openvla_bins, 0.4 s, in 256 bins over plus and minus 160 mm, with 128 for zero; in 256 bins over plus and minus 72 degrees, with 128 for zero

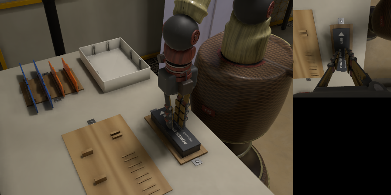R 81 64 842, 1 77 64, 88 -32 36, 21. Camera 650, -1 -77 -64

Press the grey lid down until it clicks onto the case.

128 128 128 128 128 128 0
